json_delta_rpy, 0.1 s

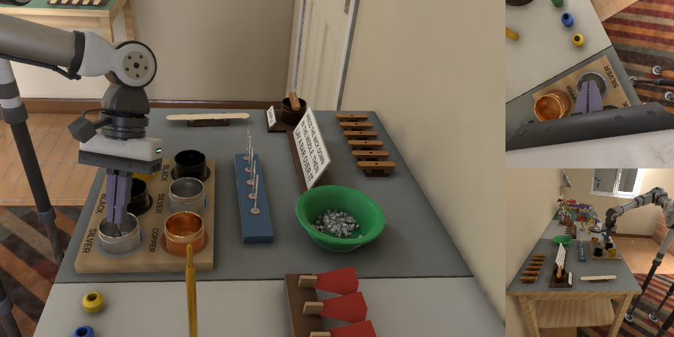R 485 -347 76, -11 -41 -91, -97 25 0, 1. Base. Camera 647 -869 529, 6 82 -57, 100 -5 5

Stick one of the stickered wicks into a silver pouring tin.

{"arm": {"grip": 0.20}}
